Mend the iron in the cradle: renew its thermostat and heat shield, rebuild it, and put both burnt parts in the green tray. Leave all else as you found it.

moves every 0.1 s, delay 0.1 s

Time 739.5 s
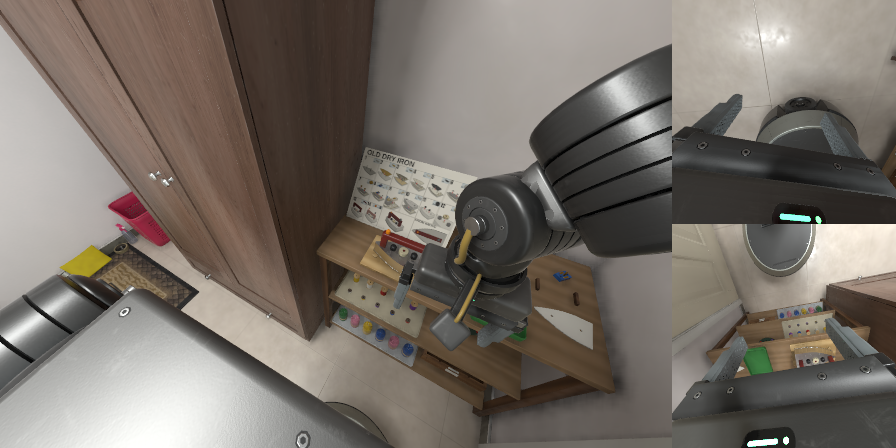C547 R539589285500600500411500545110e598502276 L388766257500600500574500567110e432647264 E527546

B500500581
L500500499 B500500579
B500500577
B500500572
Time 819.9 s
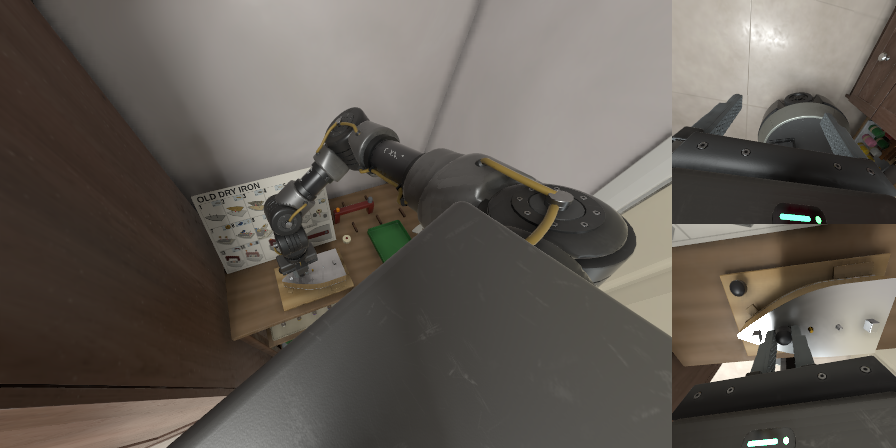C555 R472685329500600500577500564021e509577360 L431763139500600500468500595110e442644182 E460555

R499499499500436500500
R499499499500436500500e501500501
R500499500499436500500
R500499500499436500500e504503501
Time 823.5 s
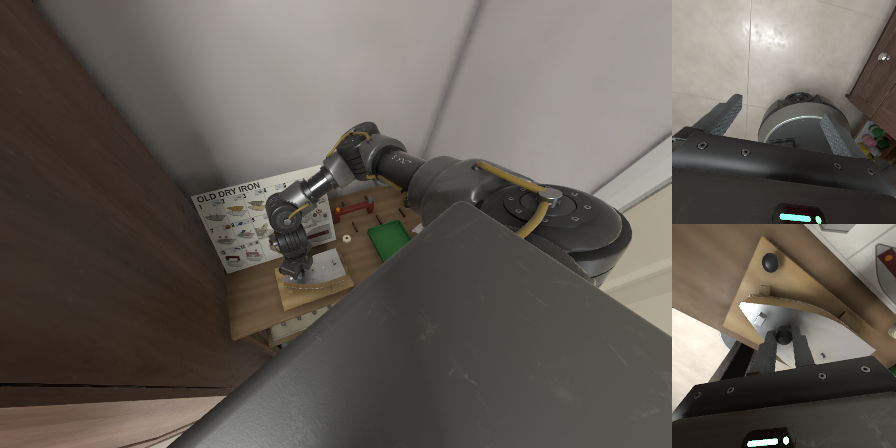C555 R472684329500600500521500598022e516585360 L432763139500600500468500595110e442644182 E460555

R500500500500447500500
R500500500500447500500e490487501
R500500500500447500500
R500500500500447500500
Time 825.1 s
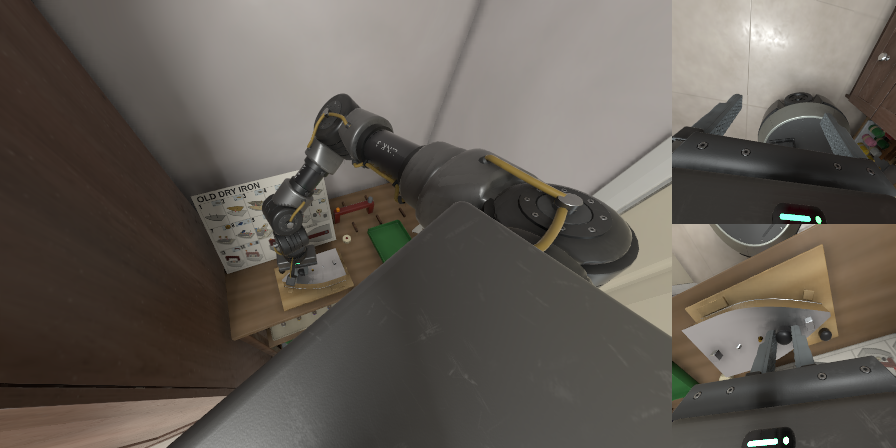C555 R472683329500600500402500483022e506572360 L432763139500600500468500595110e442644182 E460555

R499486502500538500500
R497484505500545500500
R493482510500548500500
R491485514500549500500
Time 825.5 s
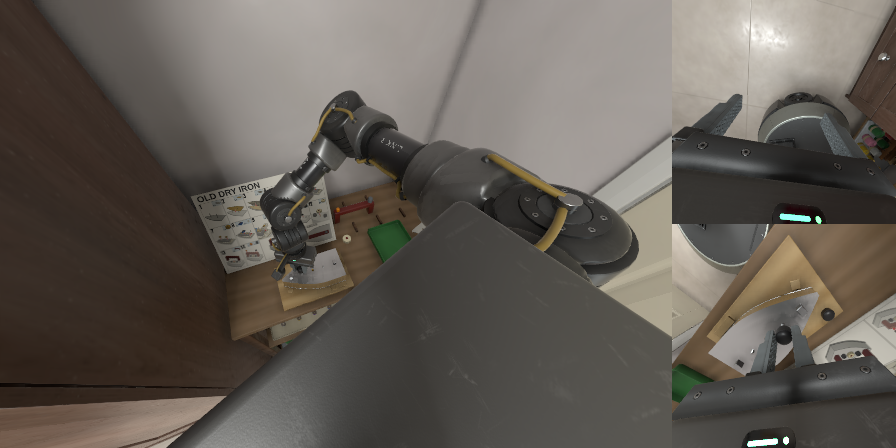C555 R471677331500600500406500534022e509570362 L431763139500600500468500595110e442644182 E460555

R489490516500549500500
R489497516500549500500
R490503516500549500500
R491511514500549500500
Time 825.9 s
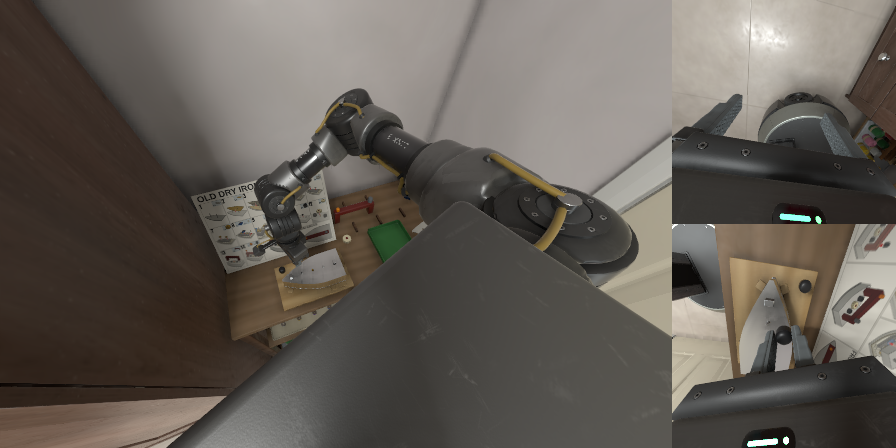C555 R467674337500600500447500585022e512572363 L432763139500600500468500595110e442644182 E460555

R492519513500549500500e500518495
R493525510500549500500
R495528507500548500500
R497528505501544500500
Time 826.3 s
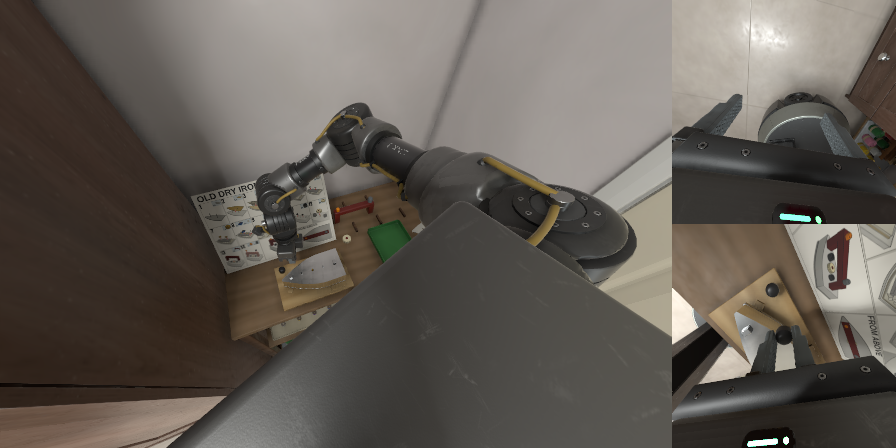C555 R464682342500600499512501599022e512581360 L432763139500600500468500595110e442644183 E460555

R498526503501535500500
R499524501501523500500
R499524500500511501500
R500521500
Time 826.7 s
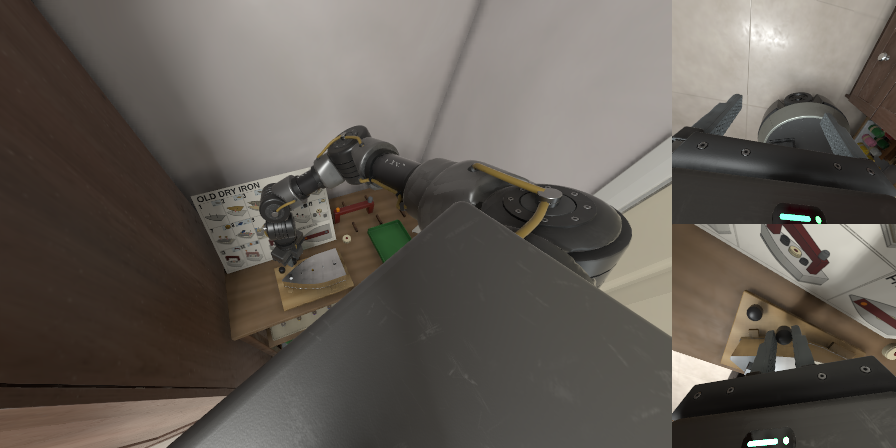C555 R463692342501600500552500585022e512589356 L431763139500600500468500595110e442644183 E460555

R501517500
R500510501
R500504500500500500500
R499500500500500500516
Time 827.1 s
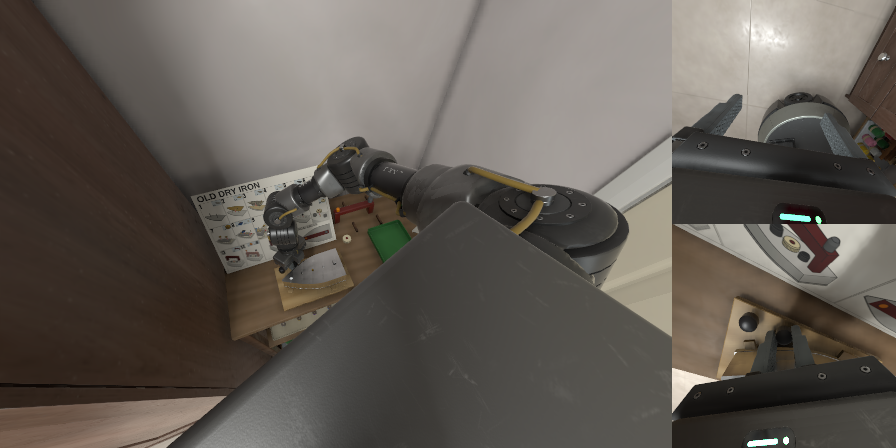C555 R463698343500600500553500585022e511592355 L431763139500600500468500595110e442644182 E460555

hold
hold
R500500500
hold
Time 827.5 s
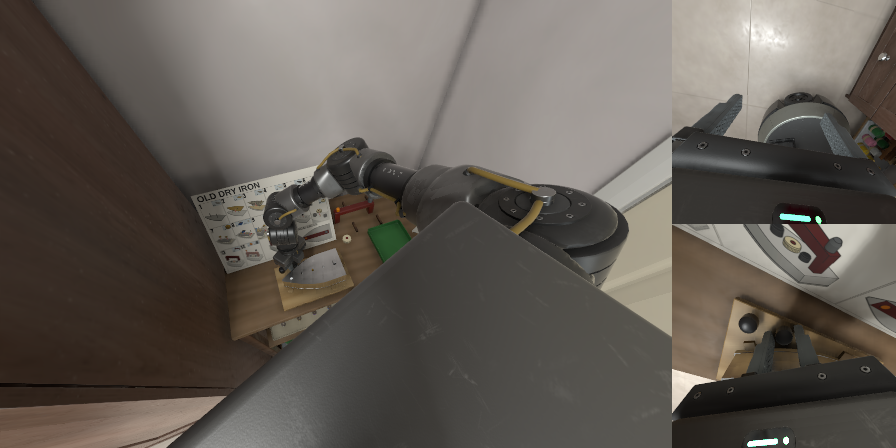C555 R463698343500600500553500585038e511592355 L432763139500600500468500595110e442644182 E460555

hold
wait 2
R500492500
R500482500500500500540
R501469499500498500540
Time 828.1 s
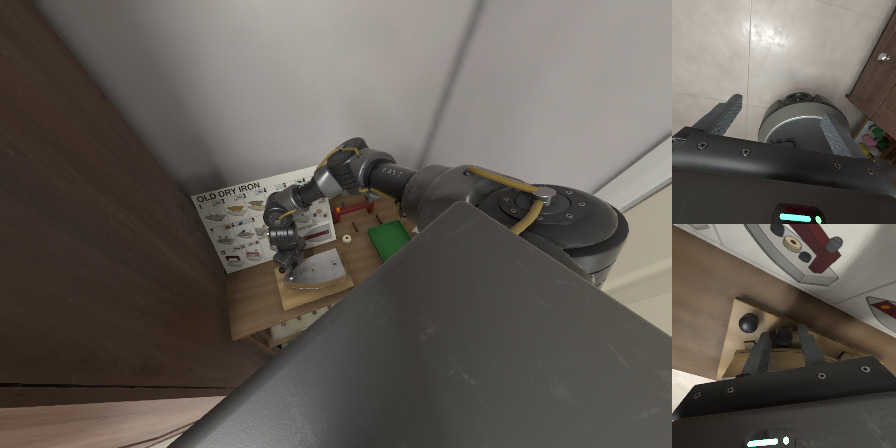C555 R463696343500600500553500585038e512591356 L432763139500600500468500595110e442644182 E460555

R503460497500493500540
R505453492500480500540
R507453486500467500540
R512462480500457499538
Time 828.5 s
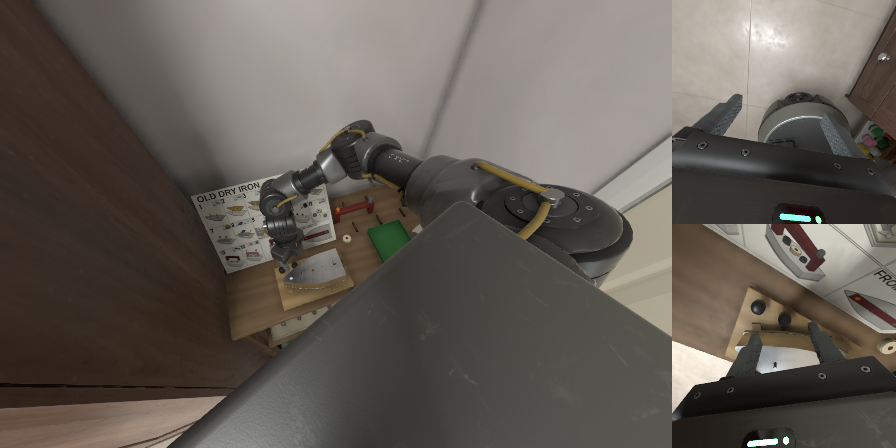C555 R464680340499600500538500593078e514580361 L431763139500600500468500595110e442644182 E460555

R515475476500453499500
R515492475500456499500e496488502
R512504479500464500500
R508511486500477500500
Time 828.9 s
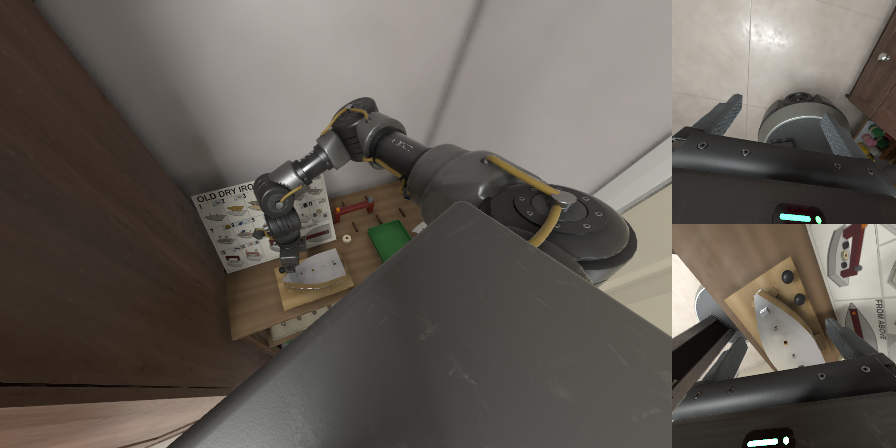C555 R470672332500600500479500598110e513574363 L431763139500600500468500595110e442644182 E460555

R504511493
R501508498499498500500
hold
R501500500500500500500
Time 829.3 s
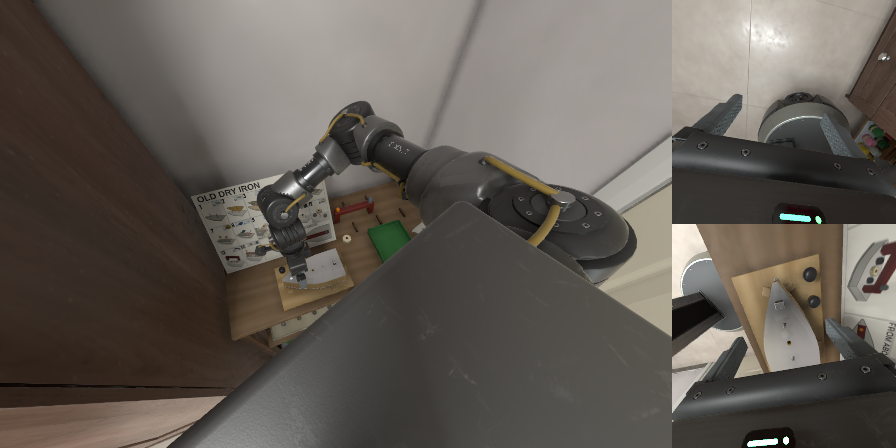C555 R471676329500600500465500594110e513577362 L432763139500600500468500595110e442644182 E460555

R500499500
hold
hold
hold
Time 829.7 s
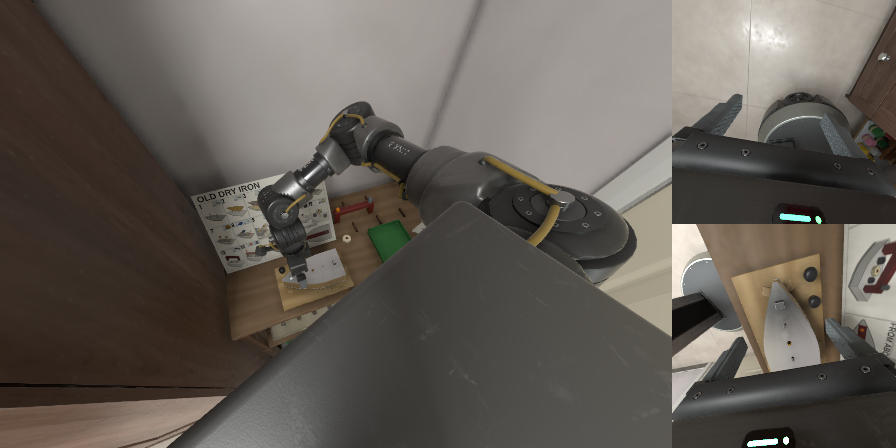C555 R471676329500600500465500594110e513576362 L432763139500600500468500595110e442644182 E460555

R509505504
R518510507
R522519508
R519526508
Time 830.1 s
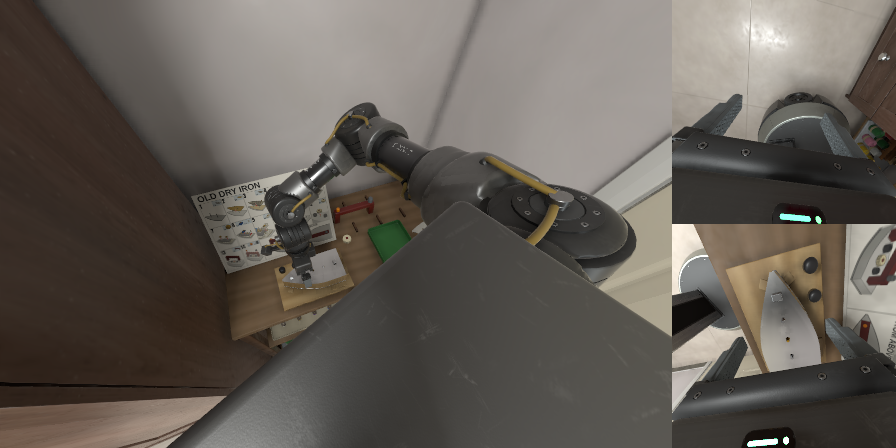C555 R476680331500600500465500594110e518579363 L432763139500600500468500595110e442644182 E460555

R512531505
R505531502
R500525500500500500500
R500518499
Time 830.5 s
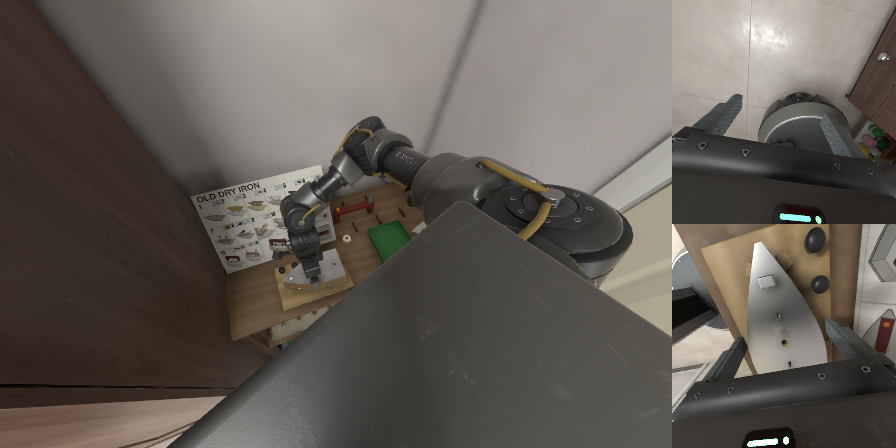C555 R479691332500600500465500594110e520586361 L432763139500600500468500595110e442644182 E460555

R500509500
hold
hold
R500499500500500500482
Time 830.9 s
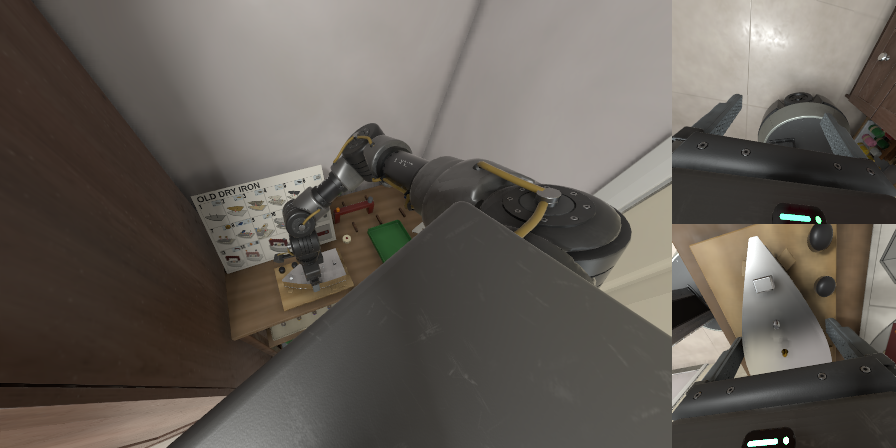C555 R479694332500600500465500594110e520588361 L431763139500600500468500595110e442644182 E460555

hold
hold
R500500500
hold
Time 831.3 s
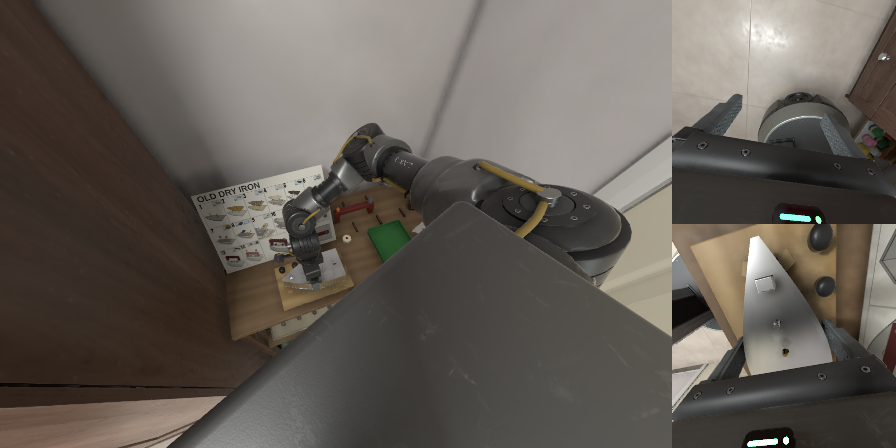C555 R479694332500600500465500594099e520588361 L431763139500600500468500595110e442644182 E460555

R500500500500500500492
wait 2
R500493500
R500485500
R499478500
R500475500
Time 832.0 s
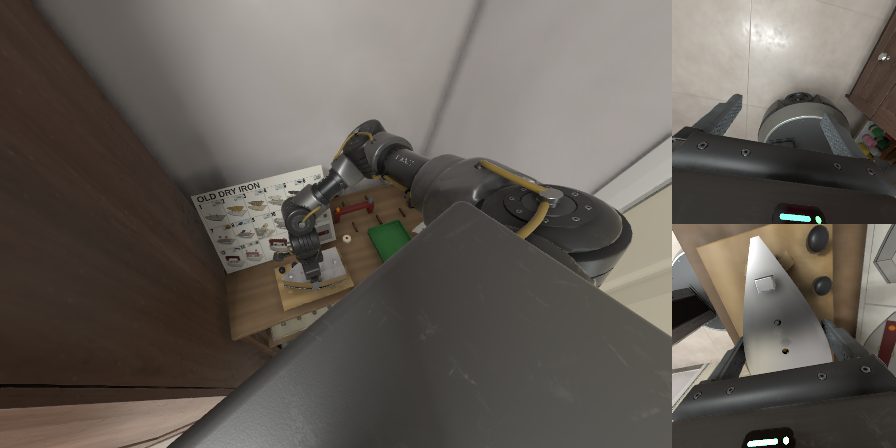C555 R479689332500600500465500594099e521585362 L431763139500600500468500595110e442644182 E460555

R500473500
R500474500
R497475499500501500500
R494477498500504500500
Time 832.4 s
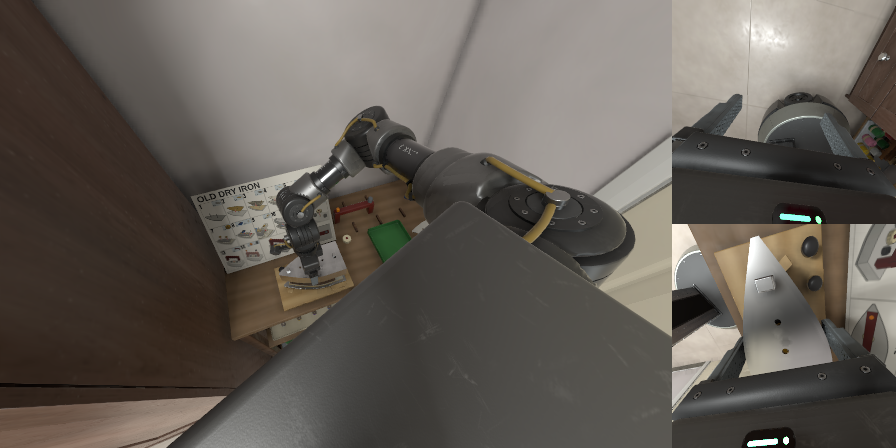C555 R479679332500600500465500594099e521578364 L431763139500600500468500595110e442644182 E460555

R486481495500512499500e484487499
R477485492500521499500
R466489490500529499500
R459493488500533500500
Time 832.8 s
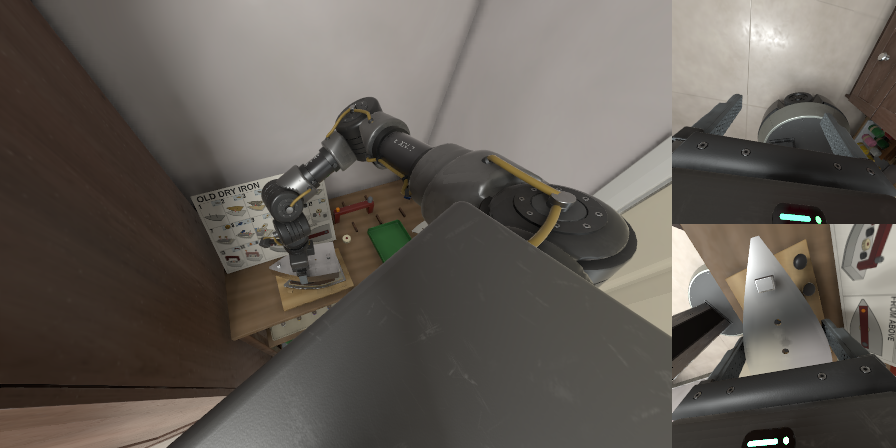C555 R471672330500600500490500600099e513575363 L431763139500600500468500595110e442644182 E460555

R455498486500535500500
R453502485501535500500
R452506485501535500500
R452511485500536500500
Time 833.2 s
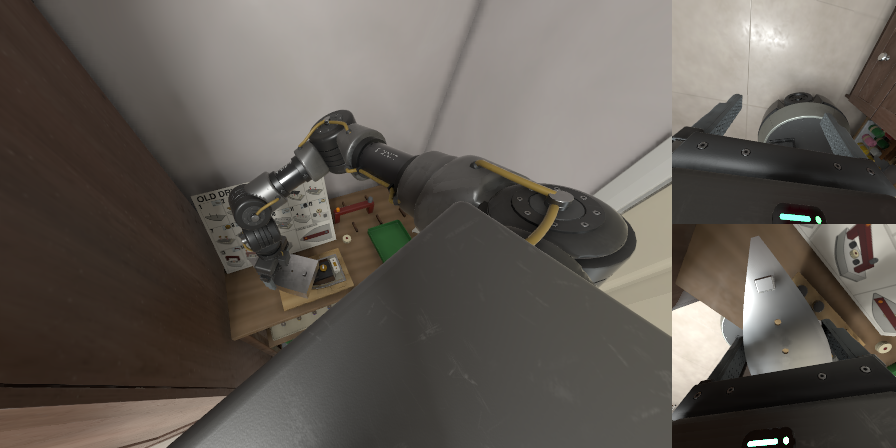C555 R452673324500600500538500593099e498579353 L431763139500600500468500595110e442644182 E460555

R456517486500535500500
R459521488501535501500
R467526490501535501500
R474528492501535501500
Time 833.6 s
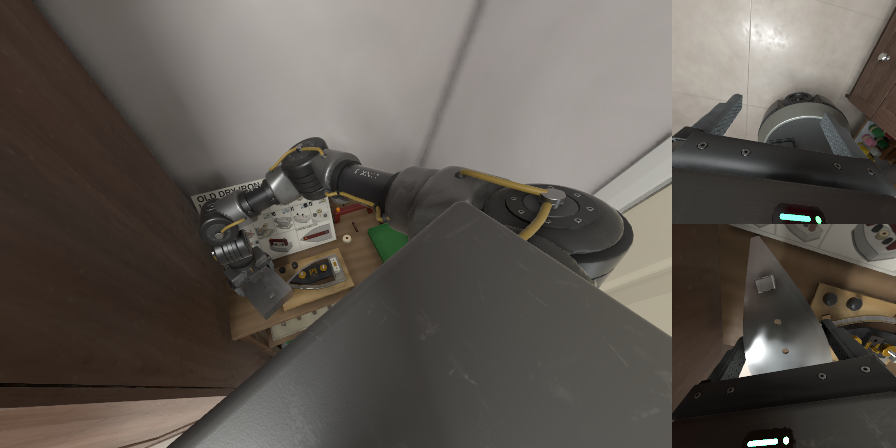C555 R436681319500600500577500564099e487587340 L432763139500600500468500595110e442644183 E460555

R483529494500529500500
R488528496500523500500
R494527499500513500500
R497524500
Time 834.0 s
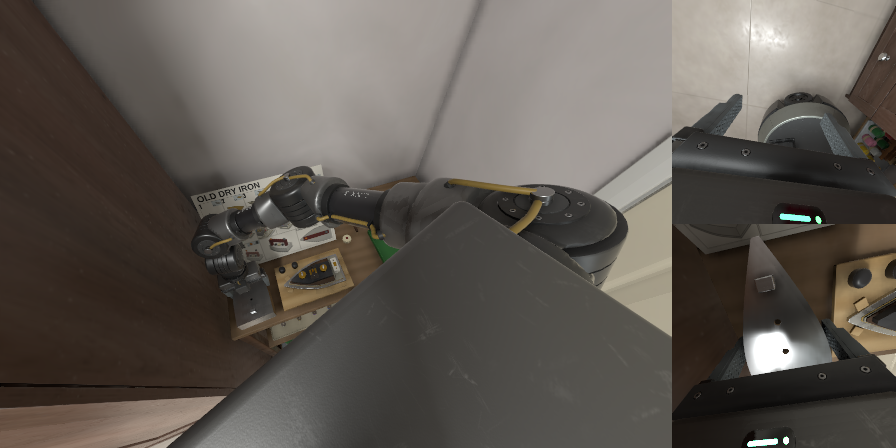C555 R431693317501600500593499536099e482595330 L432763139500600500468500595110e442644183 E460555

R500519500
R500512500
R500506501
R500502501500500501510
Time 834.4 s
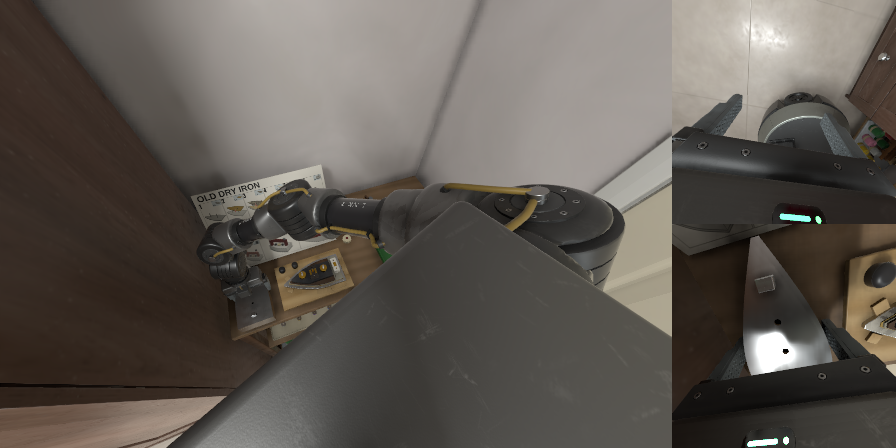C555 R430698317500600500594500535099e481598327 L432763139500600500468500595110e442644183 E460555

hold
hold
hold
hold
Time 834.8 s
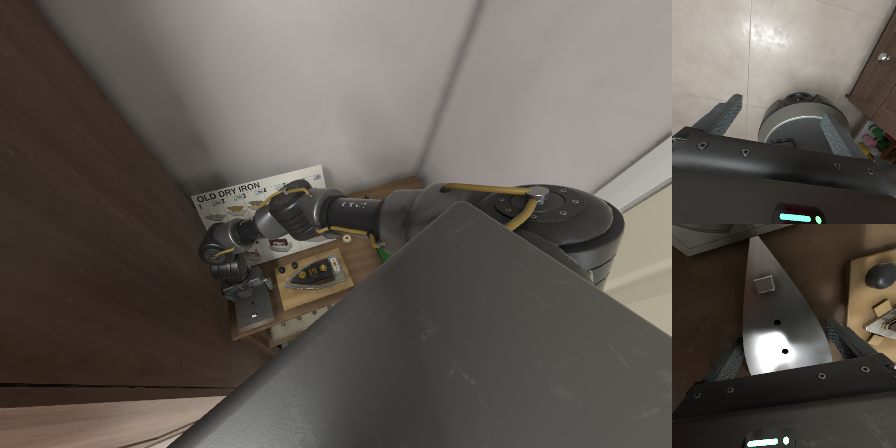C555 R430699317500600500594500535109e482598327 L432763139500600500468500595110e442644182 E460555

hold
R500493500
R500484500
R500474500
R502468500500500499460
R508464502500496499460
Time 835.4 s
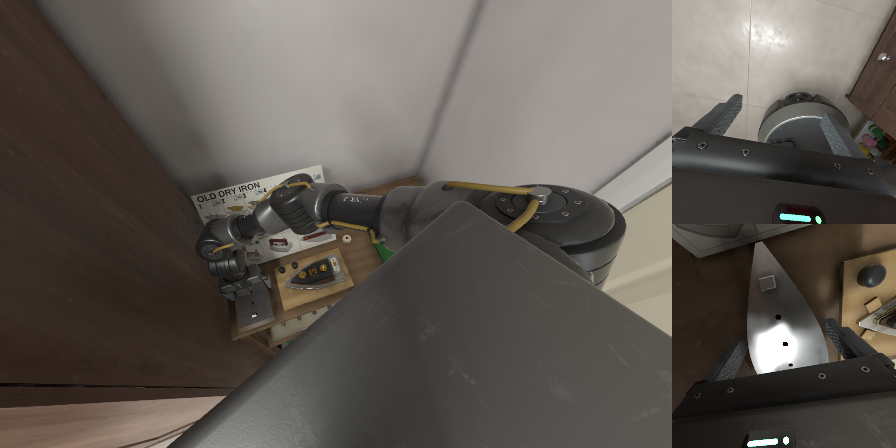C555 R430692317500600500594501535109e483594332 L432763139500600500468500595110e442644182 E460555

R516463505500490500460e512476529
R531467510500477500460e520469539
R546472514500465499467e529468543
R556480517500456499500e537474542
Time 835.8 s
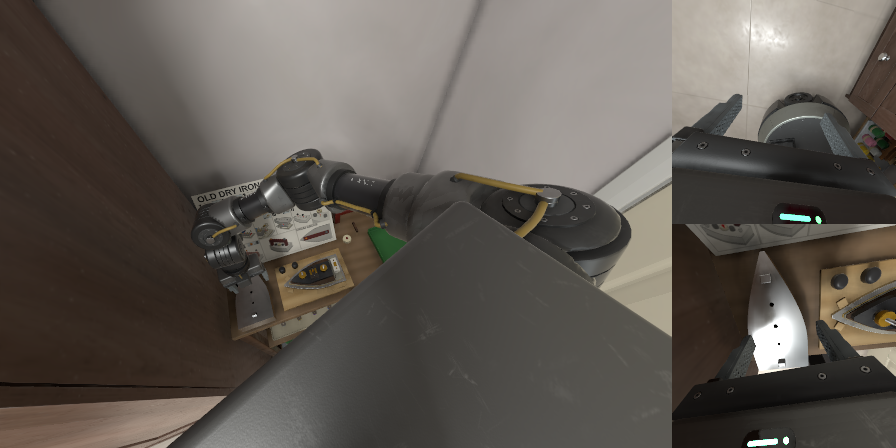C555 R439678320499600501584500554071e490583346 L432763139500600500468500595110e442644183 E460555

R559486518499452499500
R560493518499451499500
R559497517499451499500
R554502515500451499500
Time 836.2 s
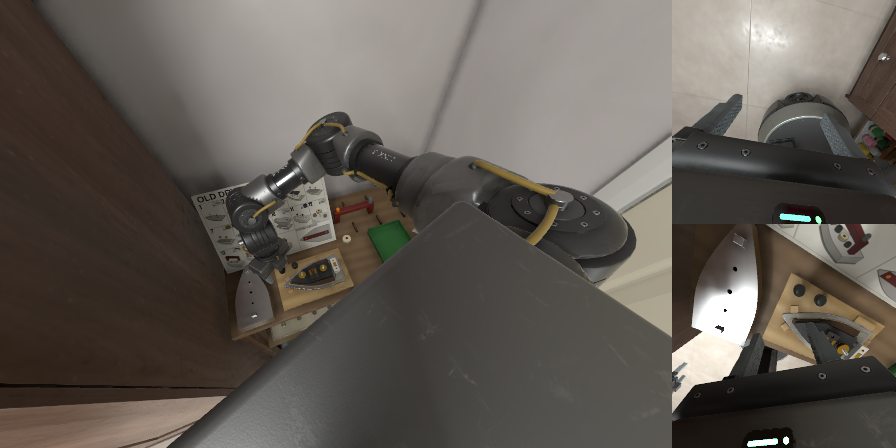C555 R461673327500600500535500593059e507576360 L431763139500600500468500595110e442644182 E460555

R546506513500452499500
R536511510499459500500
R527513508499468500500
R517514505500481500500
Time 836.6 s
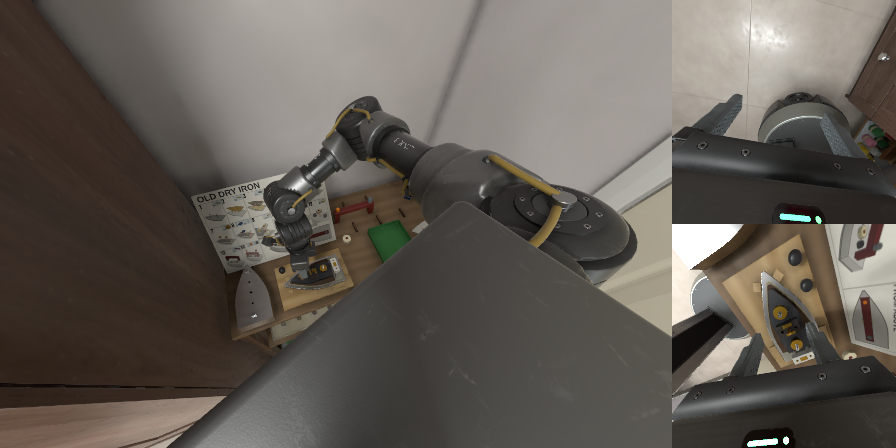C555 R478676332500600500476500597059e520575365 L431763139500600500468500595110e442644182 E460555

R507512502
R501507500
R500503500500500499500
hold
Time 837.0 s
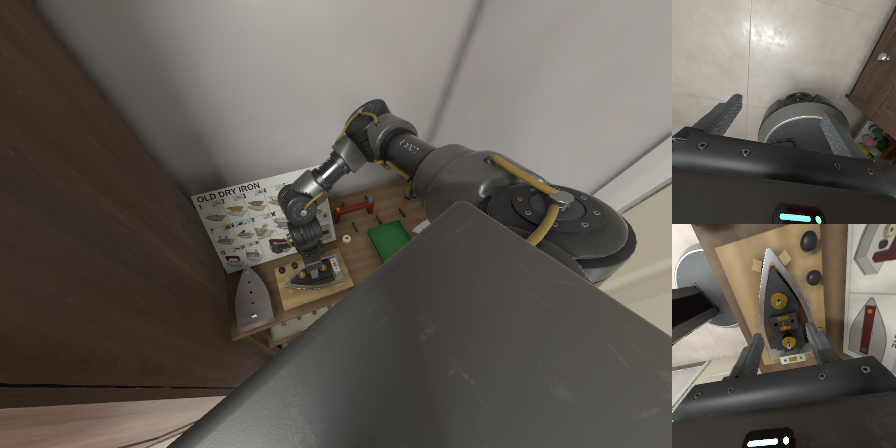C555 R481680333500600500465500594059e521577365 L432763139500600500468500595110e442644182 E460555

R500500500500500500500
hold
hold
R501509501
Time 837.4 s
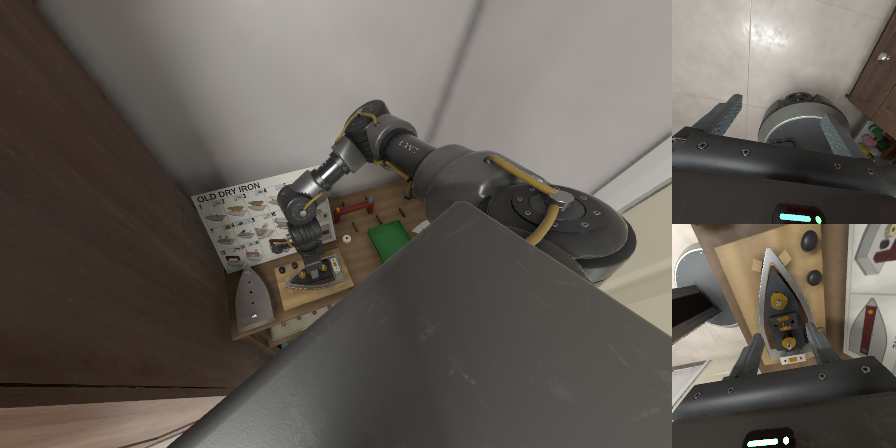C555 R481680333500600500465500594059e521577365 L431763139500600500468500595110e442644182 E460555

R501518501
R502525500
R500525500
R501521500
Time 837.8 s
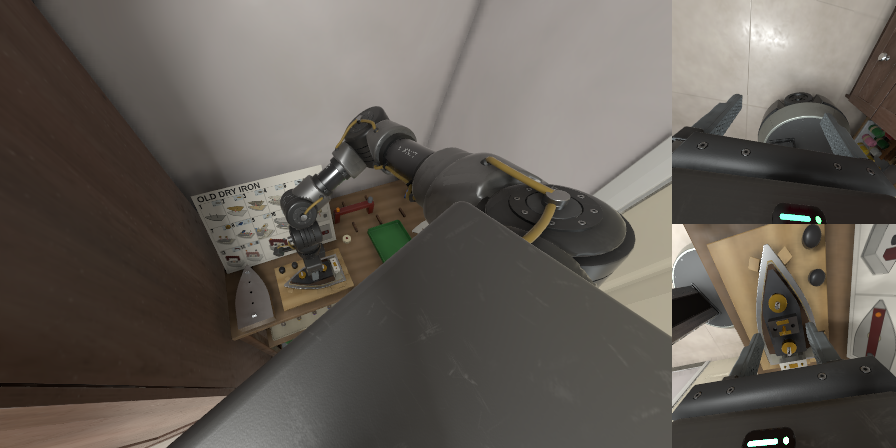C555 R481687333500600500465500594059e521583363 L432763139500600500468500595110e442644182 E460555

R500514500
R500508500
hold
hold
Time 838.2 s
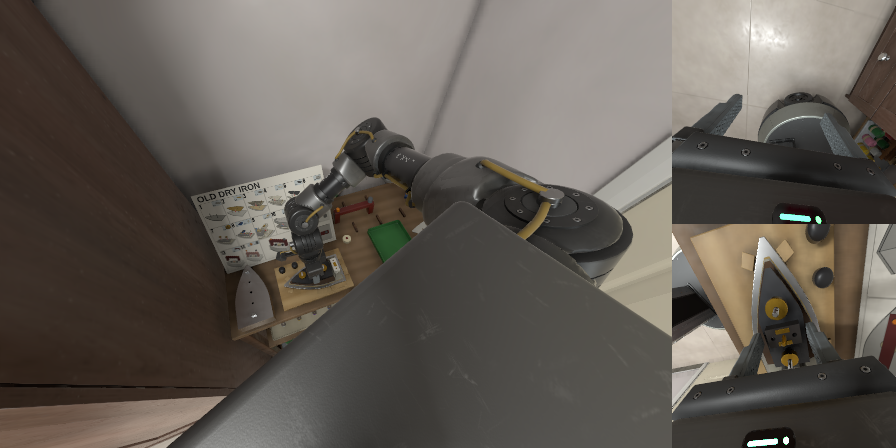C555 R481692333500600500465500594059e521585362 L431763139500600500468500595110e442644182 E460555

R500499499500500500478
hold
R500500500
hold
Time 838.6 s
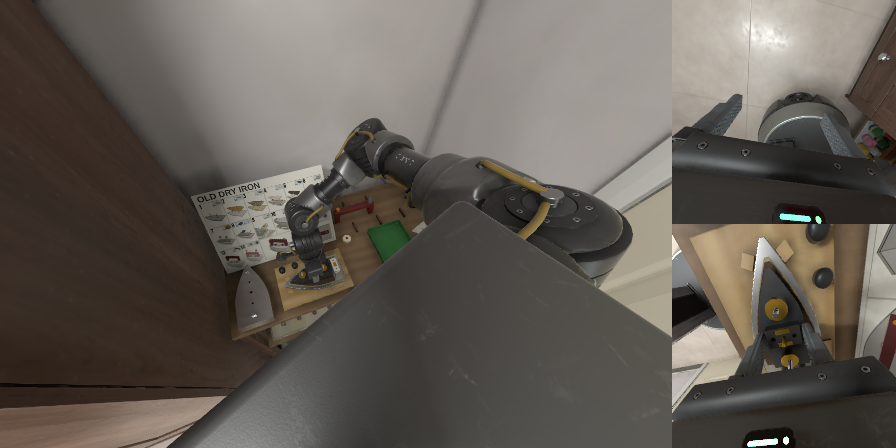C555 R481692333500600500465500594043e521585362 L431763139500600500468500595110e442644182 E460555

hold
R500500500500500500494
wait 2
R500493500
R500485500
R500478500
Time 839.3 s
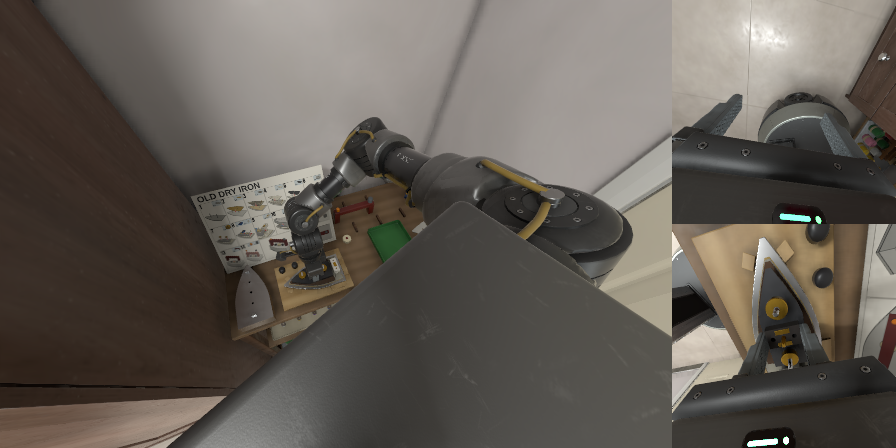C555 R481689333500600500465500594043e521584362 L432763139500600500468500595110e442644182 E460555

R500476500
R504475501
R509475502
R522477505
